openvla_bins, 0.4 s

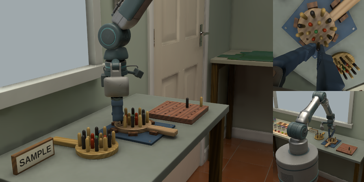R -58 79 1024, 2 97 24, 6 24 -97, 8. Base. Camera 1200, -2 -97 -25

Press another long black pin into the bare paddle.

128 133 130 126 128 130 1 128 128 128
